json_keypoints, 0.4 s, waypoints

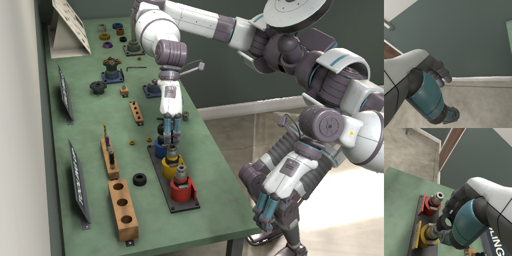R 684 71 997, 0 -1 -100, 57 82 0, 37, tips 21 29 153, 34 86 155, 9 86 154. L 661 530 1035, 0 1 -100, -95 -31 0, 62, tips 21 -17 154, 34 -99 155, 9 -99 155. Camera 1293 1104 1851, -45 -69 -57, -85 53 4
{"right": {"points": [683.9, 71.6, 1117.5, 667.8, 47.6, 997.6, 700.3, 94.2, 997.4], "thumb": [21.3, 28.9, 152.8], "index": [33.7, 85.9, 154.7], "middle": [8.8, 86.3, 154.2]}, "left": {"points": [661.2, 529.4, 1155.1, 621.9, 517.7, 1035.2, 699.7, 542.8, 1035.1], "thumb": [21.0, -16.6, 153.6], "index": [33.6, -98.8, 155.0], "middle": [8.7, -98.8, 154.8]}}

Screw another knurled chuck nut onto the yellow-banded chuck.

{"right": {"points": [683.4, 69.0, 1112.1, 671.9, 53.3, 991.8, 696.1, 88.0, 992.4], "thumb": [22.3, 41.9, 150.8], "index": [32.7, 79.1, 153.0], "middle": [9.1, 78.8, 152.1]}, "left": {"points": [660.8, 529.9, 1155.0, 621.3, 518.1, 1035.1, 699.7, 543.3, 1035.0], "thumb": [21.2, -15.7, 153.8], "index": [33.6, -99.0, 155.0]}}
